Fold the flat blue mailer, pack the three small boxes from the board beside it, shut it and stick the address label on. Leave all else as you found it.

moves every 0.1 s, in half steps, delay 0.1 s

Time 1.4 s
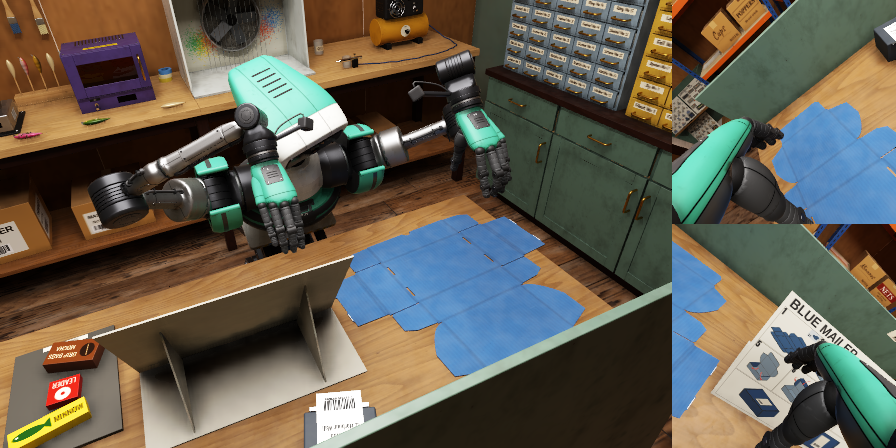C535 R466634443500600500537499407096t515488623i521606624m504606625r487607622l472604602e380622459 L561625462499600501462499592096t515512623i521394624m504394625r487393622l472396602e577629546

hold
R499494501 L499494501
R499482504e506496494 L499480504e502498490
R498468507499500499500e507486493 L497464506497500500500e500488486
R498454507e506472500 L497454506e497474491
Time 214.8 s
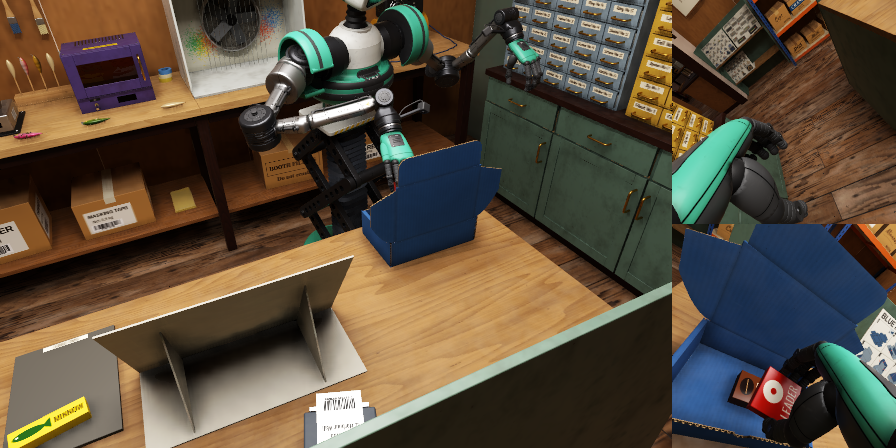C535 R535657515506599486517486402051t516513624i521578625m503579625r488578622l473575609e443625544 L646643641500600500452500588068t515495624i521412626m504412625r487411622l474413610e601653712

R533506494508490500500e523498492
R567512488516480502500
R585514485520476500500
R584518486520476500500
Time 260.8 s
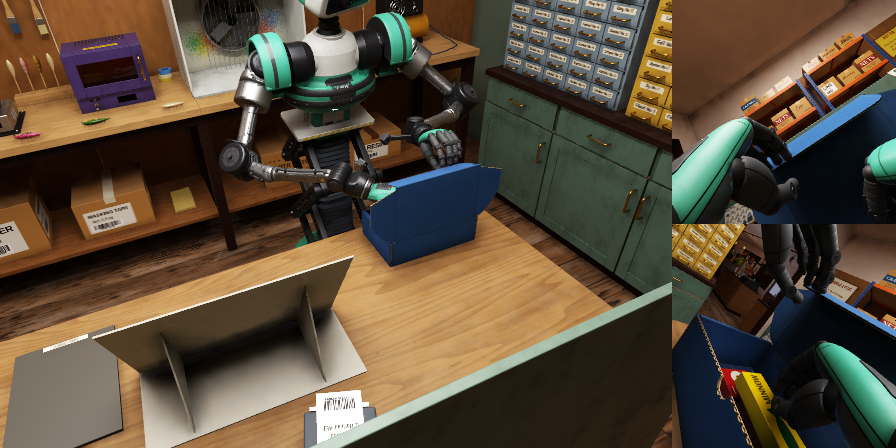C535 R540675504553582480577443472004t516538624i521557625m504557625r487557621l472559609e422657558 L557646514518551416489586550025t516470623i521432624m504429625r487433622l473431610e598652633

L526502536537506506500t500498500i500503500r500501500l500503500e545442526
L536506526539506506500t500496500i500503500m500502500r500501500e542436521
L542510521541506505500t499500501i500501501m500504500r500505500l500505500e538436519
L542512521541506508500t499500501i500506501m500509500r500505500l500506500
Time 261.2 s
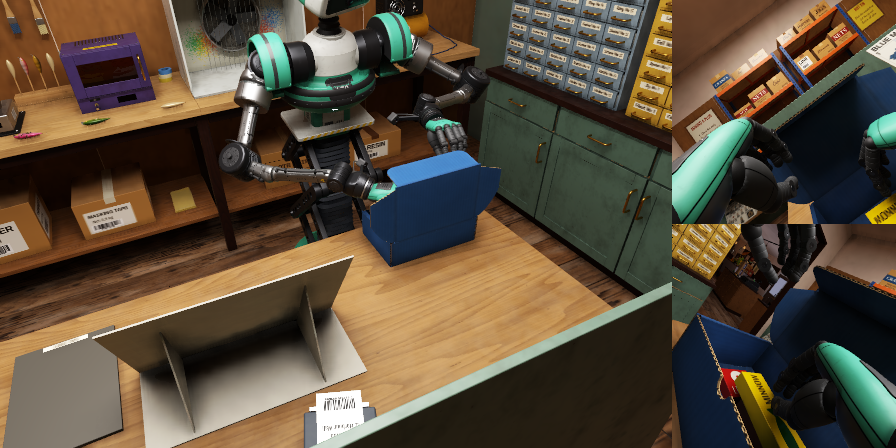C535 R540675504553582480577443472004t516538624i521557625m504557625r487557621l472559609e422657558 L564648523512575435488566574017t516467623i521436625m504433625r487435622l473435610e608637640

L542512521541506508500t499500501i500503501m500507500r500505500
Rt499484503 L544512516539508506500t500498501i500505500m500505500r500505500l500503500
L555516505532518508500t500497500i500504500m500504500
L568520490522528509500t501496499i500503499m500501500
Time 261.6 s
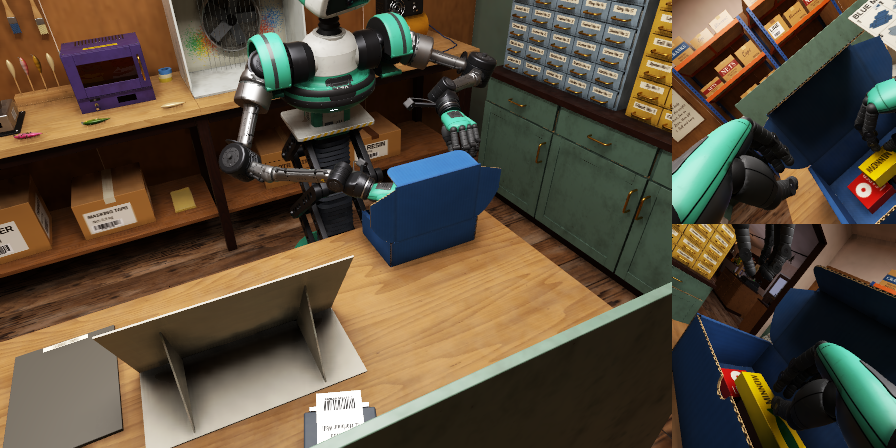C535 R540675504553582480577443472004t515538624i521557625m504557625r487557621l472559609e422657558 L573651528504590456491544589010t515466624i521441626m504441625r487442622l473440610e612627644

Rt499484504 L577520482515534510500t502482494i499510497m500505498
L581518477511534512500t500499500i500501500m500501500
L584518475508534511500t500497499i500502499m500501499
Rt499483503 L583518473508534511500t499506502i501498501m500499501e493514473
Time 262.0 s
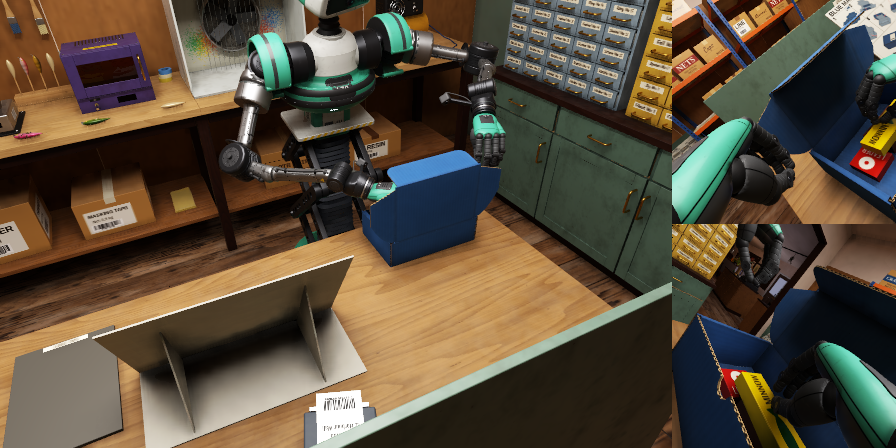C535 R540675504553582480577443472003t515539625i521557625m504557625r487557621l472559609e422657558 L589654524488593465510536593000t515460623i521445625m504444625r487442622l473440610e614622646

L569518464503536511500i500498501m500499501
Rt499482502 L552520453497538511500
L536520440490538510500
L527518433487536510500
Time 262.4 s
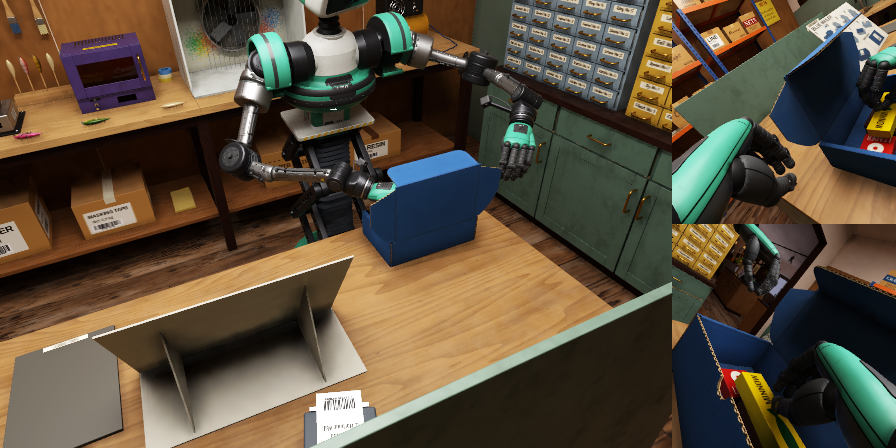C535 R540675504553582480577443472003t515539624i521557625m504557625r487557621l472559609e422657558 L599657517474592470529537588005t515463624i521443626m504443625r487442622l473440610e611627637

Rt499481503 L519516440489530508500
L515514452490522507500
L515514461490518504500
L513512465493516504500
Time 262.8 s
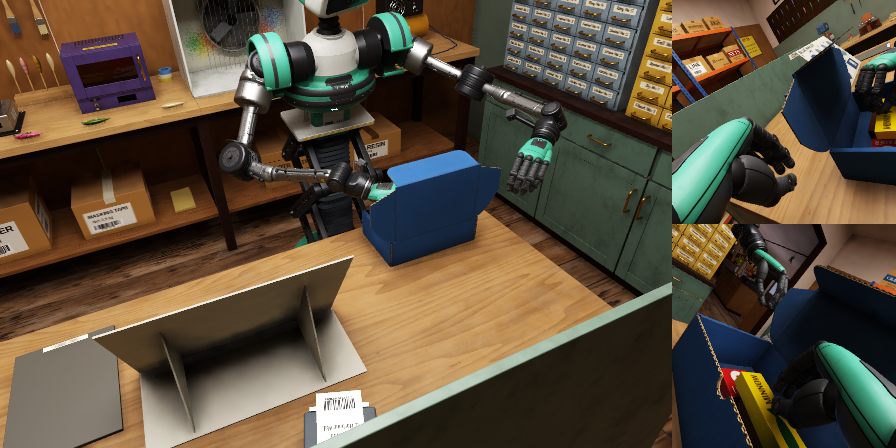C535 R540675504553582480577443472004t515538624i521557625m504557625r487557621l472559609e422657558 L603660505461586468544548576005t515463624i521443626m504443626r487442622l473440610e600630611

Rt499481503 L506508477496512501500
L502504490
Rt499480503
Rt499480503
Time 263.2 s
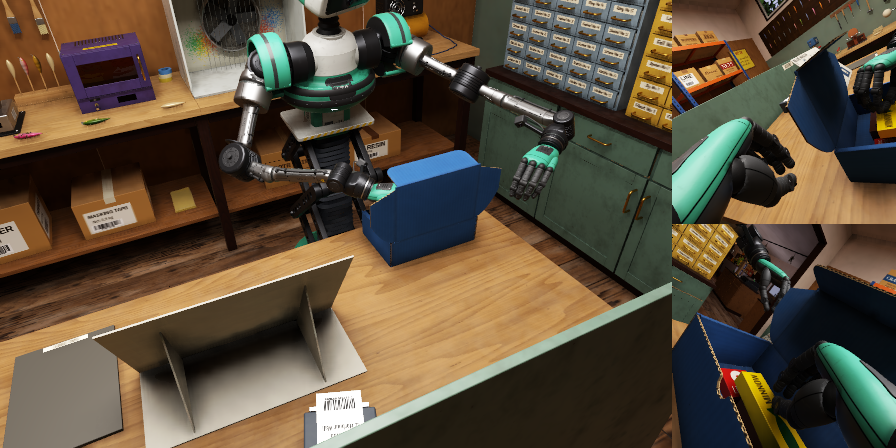C535 R540675504553582480577443472004t515539624i521557625m504557625r487557621l472559609e422657558 L603661503458585469548550572005t515463624i521443626m504443626r487442622l473440610e594626603

hold
Rt500480503
hold
Rt501480503 L503504497
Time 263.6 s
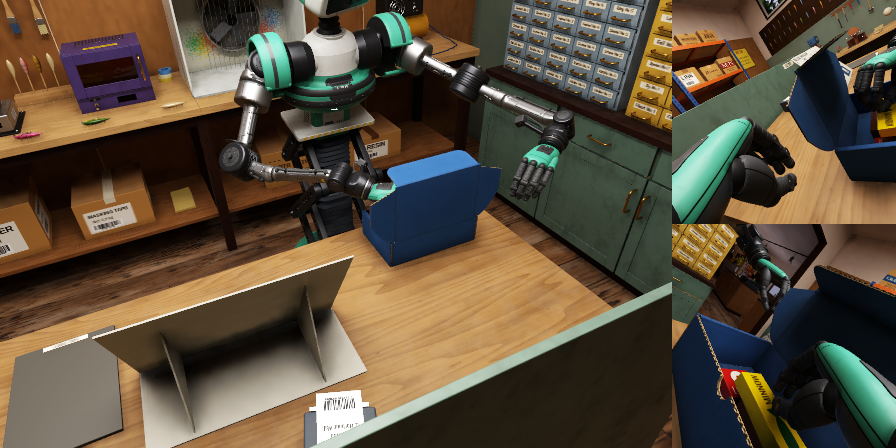C535 R540675504553582480577443472004t514538624i521557625m504557625r487557621l472559609e422657558 L603661503458585469548550572005t515463624i521443626m504443626r487442622l473440610e594626603

hold
hold
hold
hold
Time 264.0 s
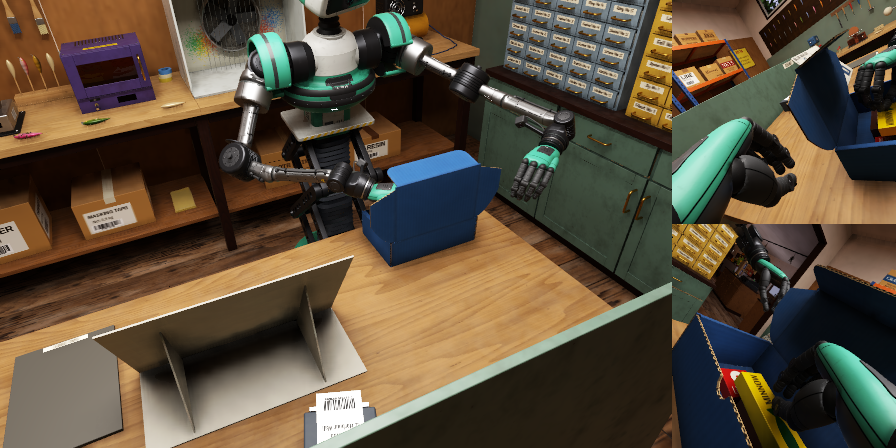C535 R540675504553582480577443472004t515538623i521557625m504557625r487557621l472559609e422657558 L604661502458585469548550572005t515463624i521443626m504443626r487442622l473440610e594626602

hold
Rt501480504
hold
hold
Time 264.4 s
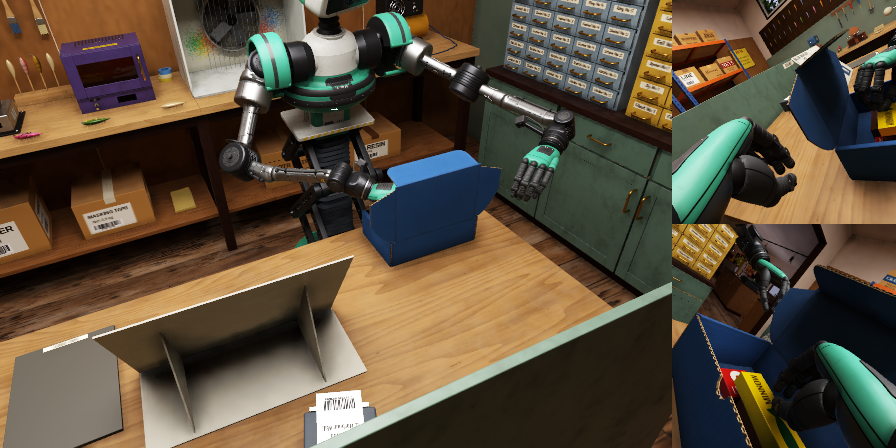C535 R540675504553582480577443472005t515538624i521557625m504557625r487557621l472559609e422657558 L604661502458585469548550572005t515463624i521443626m504443626r487442622l473440610e594626602

hold
hold
hold
Rt501480503
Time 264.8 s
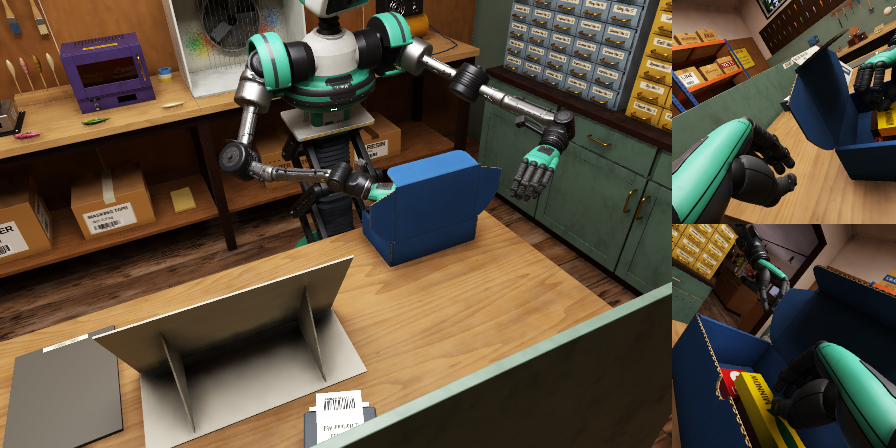C535 R540675504553582480577443472005t515538624i521557625m504557625r487557621l472559609e422657558 L604661502459585469548550572005t515463624i521443626m504443626r487442622l473440610e594626602

hold
hold
hold
L478502488497500503500
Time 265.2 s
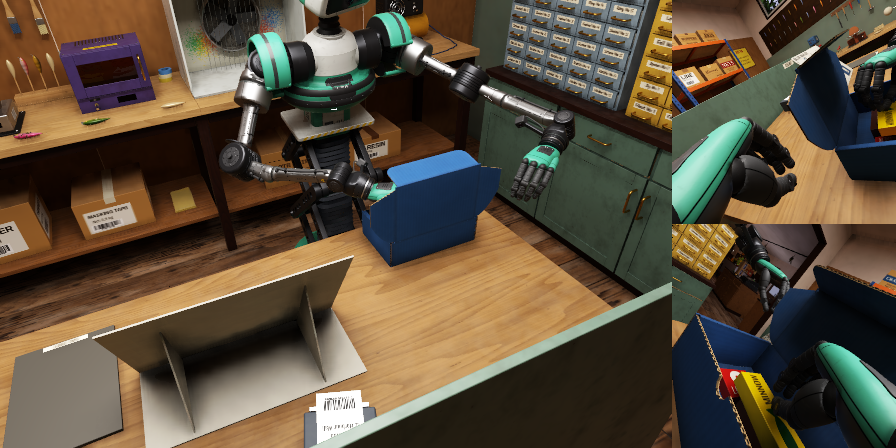C535 R540675504553582480577443472004t515538624i521557625m504557625r487557621l472559609e422657558 L604661502459585469548550572005t515463624i521443626m504443626r487442622l473440610e594626602

L455502477496498504500
L444502474494498506500
Rt501481503 L448502478493498504500
L463504502494490503500e527536551
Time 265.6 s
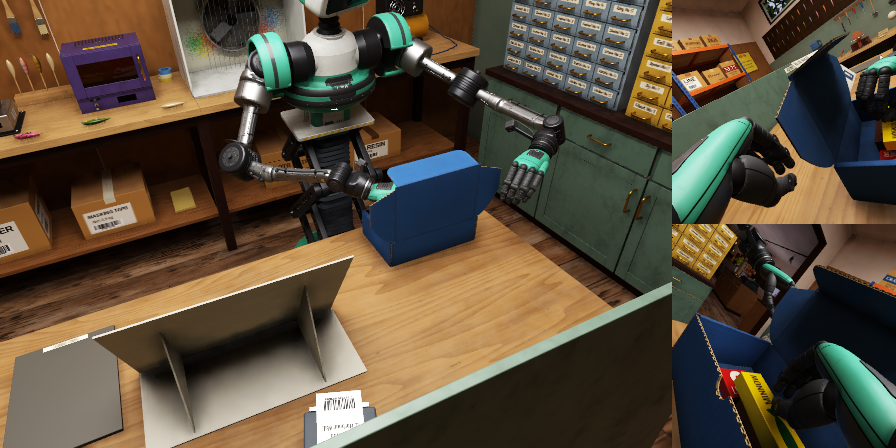C535 R540675504553582480577443472004t515538624i521557625m504557625r487557621l472559609e422657558 L595661498457583466546553571005t515463624i521443626m504443626r487442622l473440610e594630604

L477504531497482503500
L482504553499476504500
L478504558497474506500
Rt500480503 L467506552496474504500
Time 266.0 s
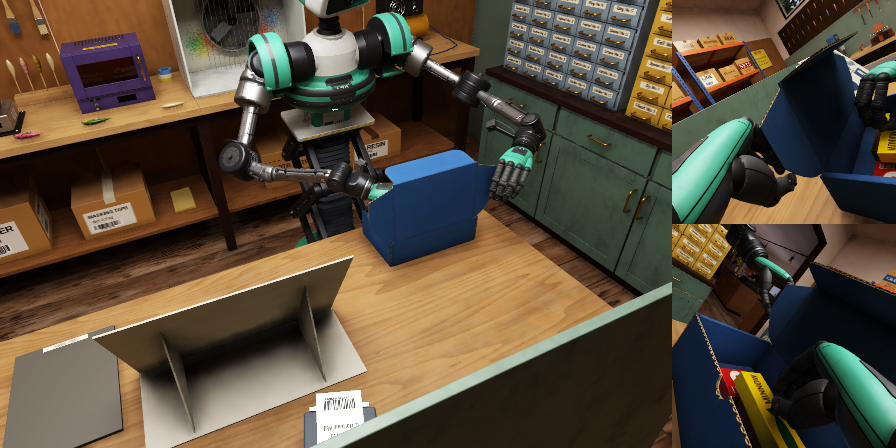C535 R540675504553582480577443472005t515538624i521557625m504557625r487557621l472559609e422657558 L589662506461582457533556576005t515463624i521443626m504443626r487442622l473440610e603638625

R499520501 L455506540497472503500
L451504525499474504500
L455500510499478501500i501500500
L459498501499478501500
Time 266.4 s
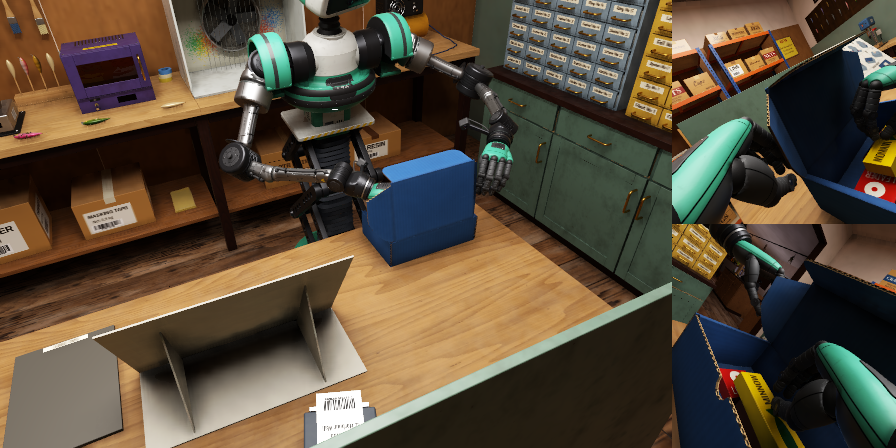C535 R540675504553582480577443472005t515537624i521557625m504557625r487557621l472559609e422657558 L581663512470580449517557580005t515463624i520444625m504443626r487442622l473440610e609635638

L460496496497482500500i501499500
L466494494496486499500i501498500
L473494490497486497500
Rt499481503 L479496487497484497500i501497501
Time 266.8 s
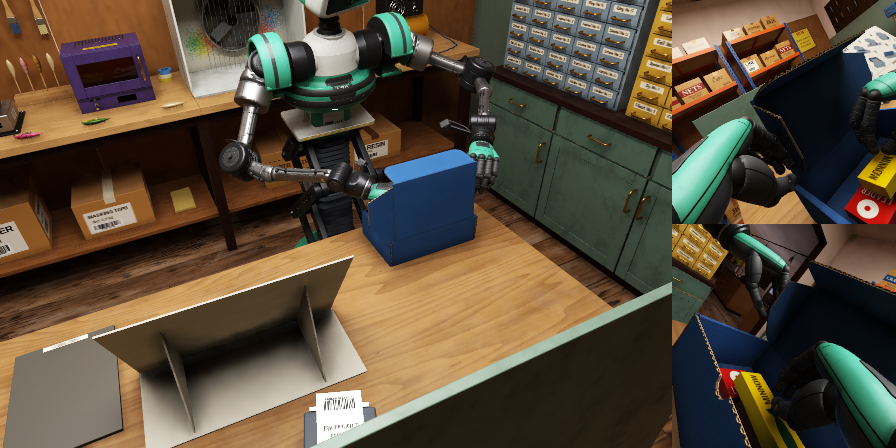C535 R540675504553582480577443472005t515537624i521557625m504557625r487557621l472559609e422657558 L575662511476579444508559580004t515463624i521445625m504443626r487442622l473440610e610633639

L483494486497482497500i500497501
L482496481497476494500i500496501
Rt499482504 L478496474497468491500
L475498468497462489500
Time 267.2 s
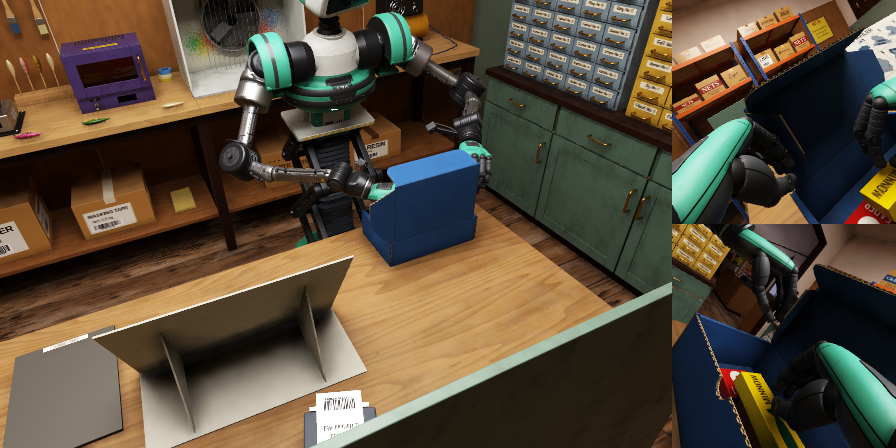C535 R540675504553582480577443472005t515537624i521557625m504557625r487557621l472559609e422657558 L571661509486579440499560580005t515463624i521444625m504443626r487442622l473440610e603645638

L477498464497458489500
Rt500482503 L479502464497458489500i500496502
L485504464499462490500
L492504466500470492500
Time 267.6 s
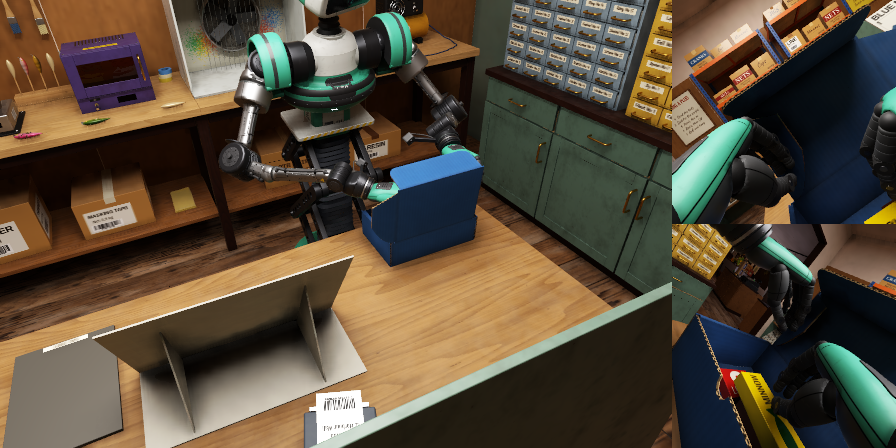C535 R540675504553582480577443472004t515538624i521557625m504557625r487557621l472559609e422657558 L567660502511577438480563575006t515463624i521443626m504443626r487442622l473440610e583663628

L499502465500478494500i501497501
Rt499481503 L502502473
L503502486500494497500
L503502494i500498500
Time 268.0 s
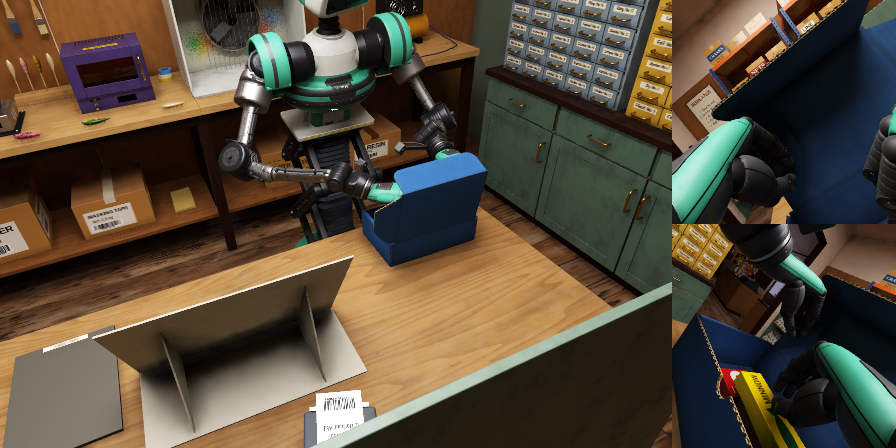C535 R540675504553582480577443472004t515538624i521557625m504557625r487557621l472559609e422657558 L567660498519577439475564573005t515463624i521442626m504444625r487442622l473440610e578664622

hold
hold
Lm500498500
Rt499480502 Li500499500
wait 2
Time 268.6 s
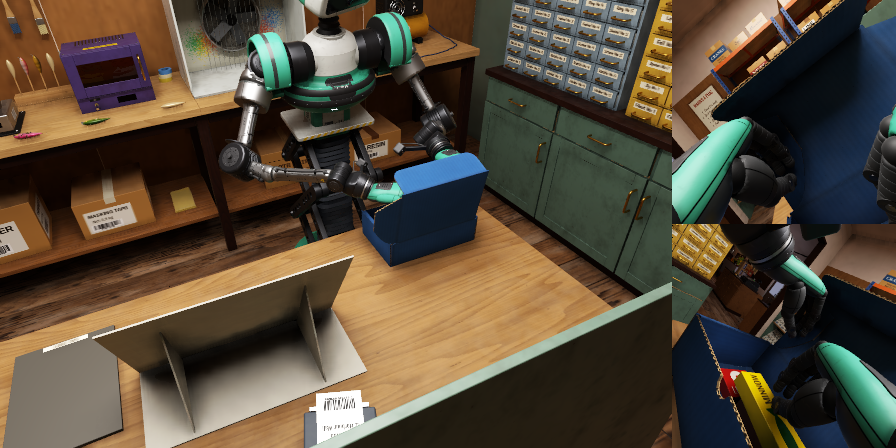C535 R540675504553582480577443472004t515538624i521557625m504557625r487557621l472559609e422657558 L567660497520577439475564572005t515463624i521442625m504444625r487442622l473440610e577664622

Lm499498501
hold
Li500500501
Rt499481504 Lm500498501
hold
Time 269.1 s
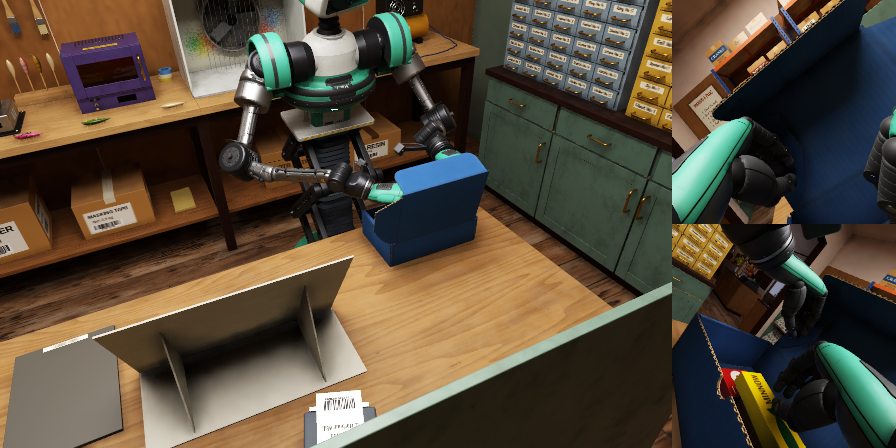C535 R540675504553582480577443472004t515538623i521557625m504557625r487557621l472559609e422657558 L567660497520577439475564572005t515463624i521443626m504443625r487442622l473440610e577664622

hold
Li499500500
hold
L504504507501508501500
L507506524503522506500
L509506541504530507500i500499499
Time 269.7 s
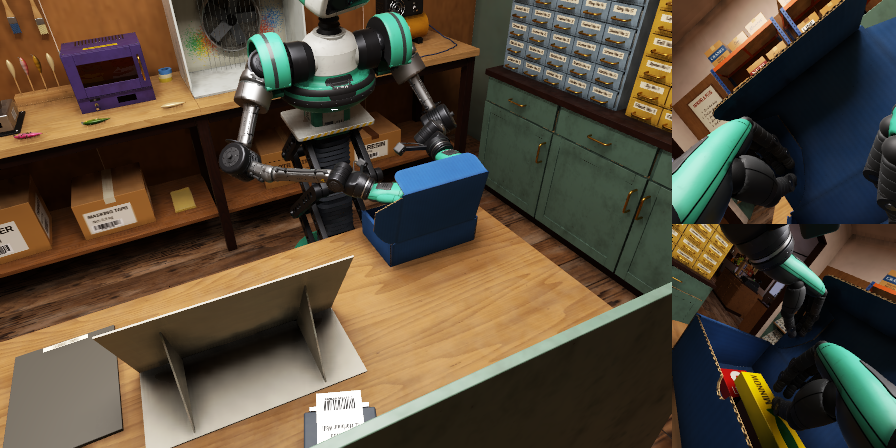C535 R540675504553582480577443472004t515538624i521557625m504557625r487557621l472559609e422657558 L567661499517577439477564574006t515463624i520443626m504442626r487442622l473440610e581664625

L509502547506530509500i501499499
L505498551511524509500m500501500
L500492555517516506500
L499488559520514503500e556454535
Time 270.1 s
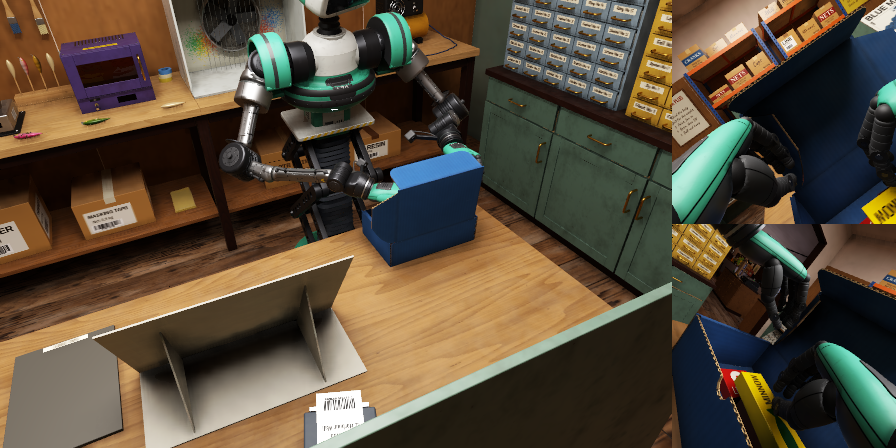C535 R540675504553582480577443472004t515538624i521557625m504557625r487557621l472559609e422657558 L568661509502581441488558580006t515463624i521443625m504442626r487442622l473440610e593658635

L502486562521514502500i500500501
L506484567524516496500
L507480568524518491500
L506484552517516489500
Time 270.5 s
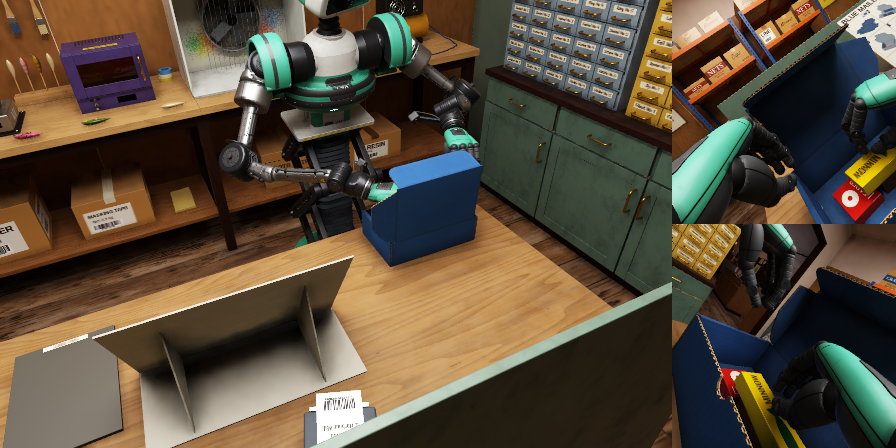C535 R540675504553582480577443472004t515538624i521557625m504557625r487557621l472559609e422657558 L568657523497589454496546589006t515463624i521443626m504443626r487442622l473440610e604647643

Rt500481503 L504494524510510493500
L501500504
hold
hold
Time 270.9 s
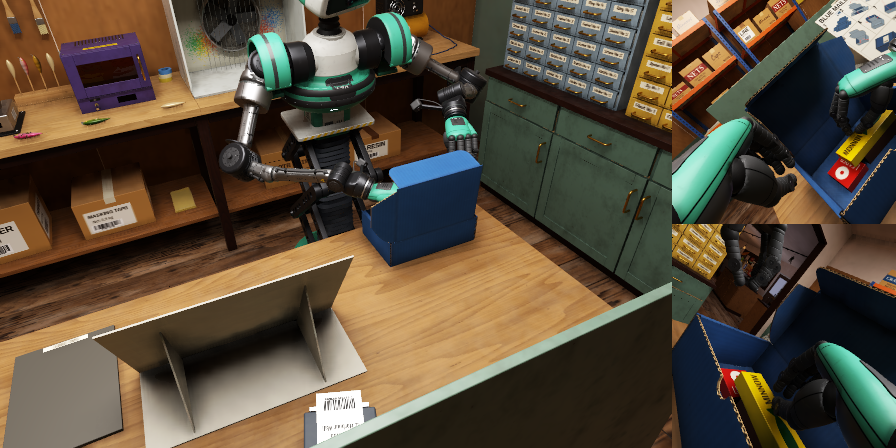C535 R540675504553582480577443472004t515538624i521557625m504557625r487557621l472559609e422657558 L569656529499591459504541591006t515463624i521443626m504443626r487442622l473440610e606643645

R496504507
R493478515
R484450532
R472428552
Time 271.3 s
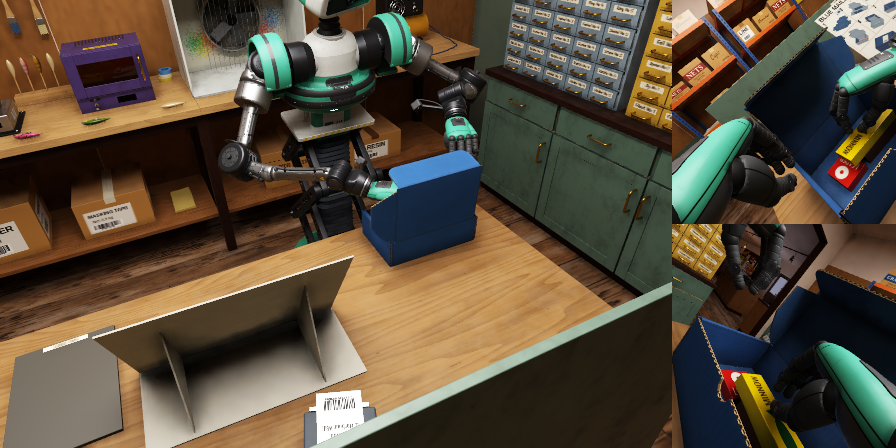C535 R539672506552583481578444472017t515525626i521557625m504557625r487557621l472559609e419657559 L569656528498592460504540591006t515463624i521443626m504443626r487442622l473440610e606643645

R448432553t500509499 L480502491499510501500
R419456537t500515498 L454508475494524503500
R405476500504502501500t500515498 L436514462491534503500
R410486462508506506500 L429514458489538503500
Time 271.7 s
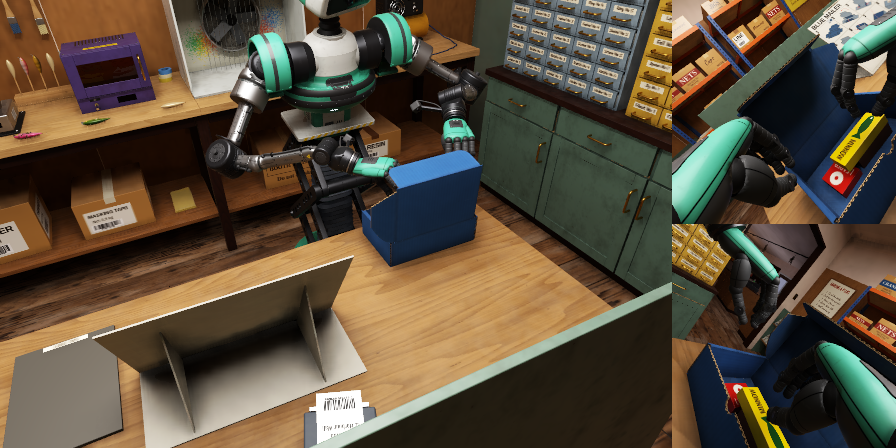C535 R529661515552583480578444472014t515528626i521557625m504557625r487557621l472559609e409654561 L565657526494591459510542590006t515463624i521443626m504443626r487442622l473440610e605644642

R421490432513508510500 L429516458489538503500
R428492419517508512500 L431516458490538504500
R429492415517510512500 L448510469491530503500
R429492412515510513500 L475504485
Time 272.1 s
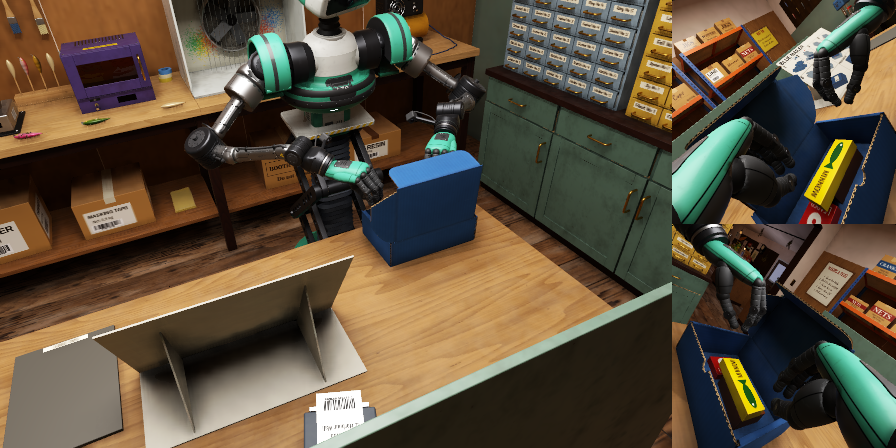C535 R510659501546588486580453462006t515536625i521557625m504557625r487557621l472559609e399643560 L548660516479587456535549580006t515463624i521443626m504443626r487442622l473440610e601646631

R428490414515510513500
R429490415515510513500
R449496418511502506500 L500500500
R480504425506490497500
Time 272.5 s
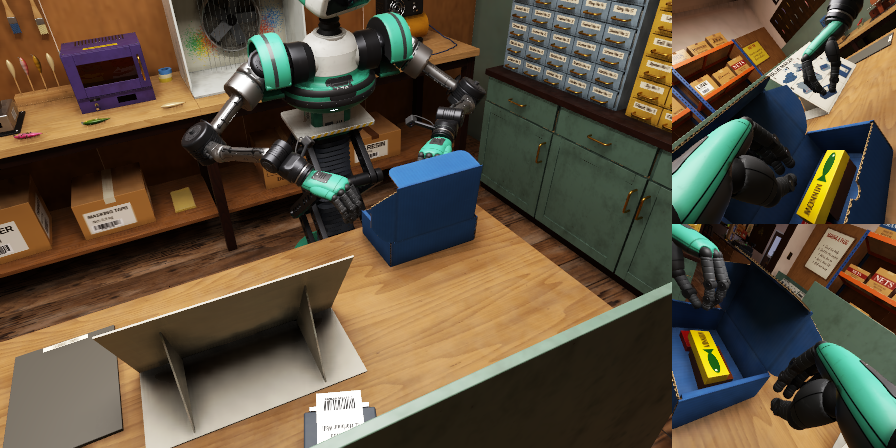C535 R495657483537593493580464452006t515536625i521557625m504557625r487557621l472559609e402639555 L546661515478587455538550578006t515463624i521443626m504443626r487442622l473440610e601646631

R507512432500478492500
R521516435497470486500
R527516441496468484500
R526514450495472486500
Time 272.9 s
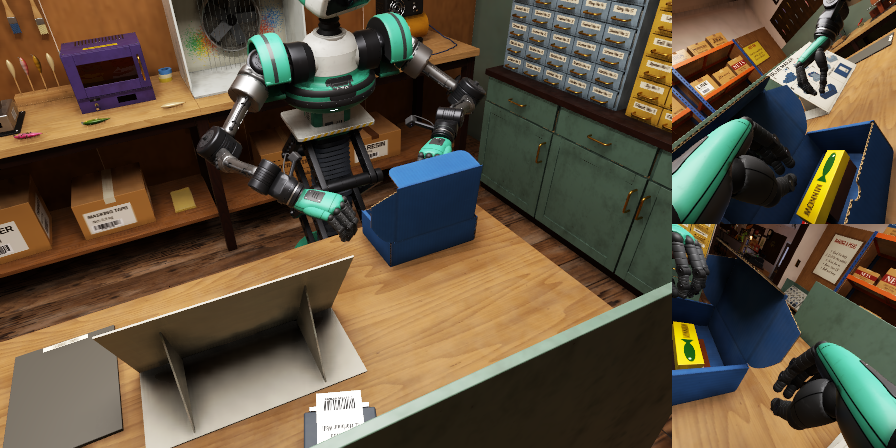C535 R497659469545589501584458466006t515536625i521557625m504557625r487557621l472559609e420640546 L546661515478587455538550578006t515463624i521443626m504443626r487442622l473440610e601647631

R521512455495476489500
R513508471497486491500
R506504489
R499504499499500501500
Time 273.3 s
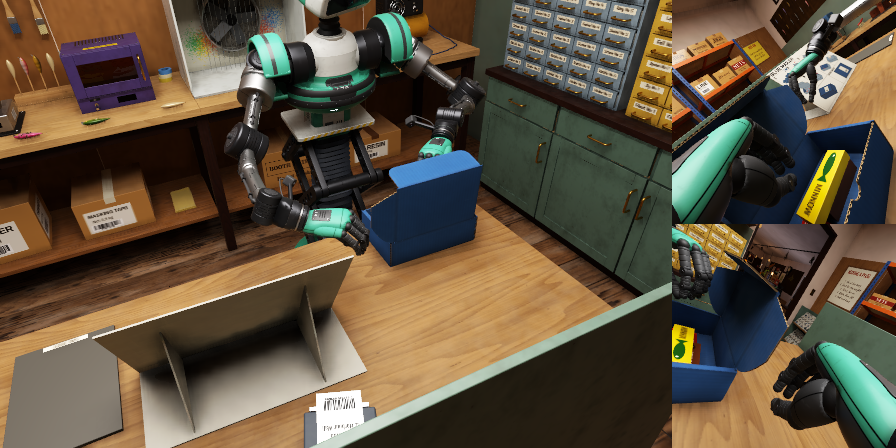C535 R501661462552585507584451480006t515536625i521557625m504557625r487557621l472559609e434634540 L546661515478587455538550578006t515463624i521443626m504443626r487442622l473440610e601646631

hold
hold
hold
hold
L500498503
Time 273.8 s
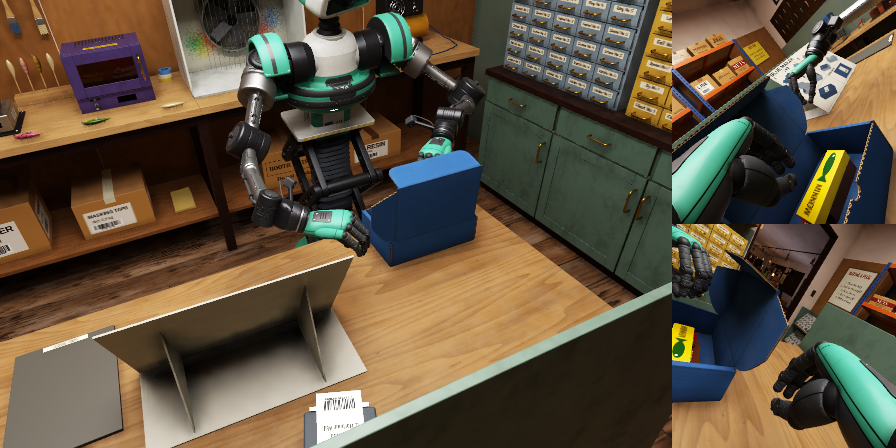C535 R501661462551586506585451480006t515536625i521557625m504557625r487557621l472559609e434634540 L546661515478587455538550578006t515463624i521443626m504443626r487442622l473440610e601647631

L499498504
hold
hold
hold
L497526483496502501500
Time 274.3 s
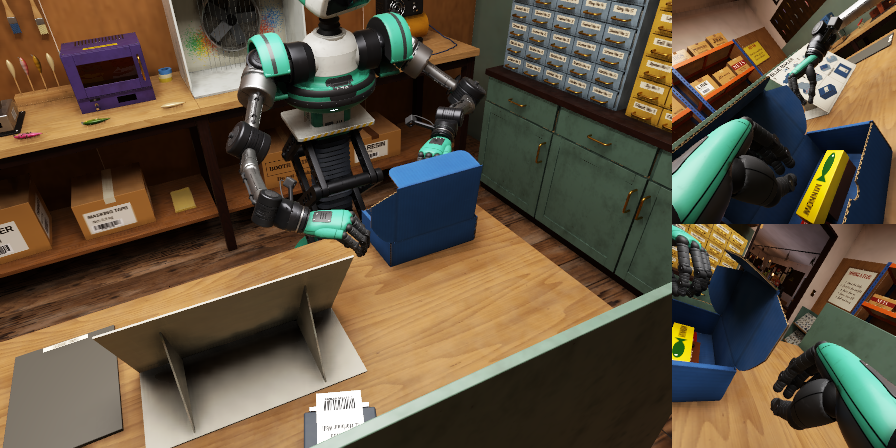C535 R501661462551586506585451480006t515536625i521557625m504557625r487557621l472559609e434634540 L546661516478587455538550578006t515463624i521443626m504443626r487442622l473440610e601647631

L496552465493502504500
L495566460493500504500
L498558466491500503500
L500550480
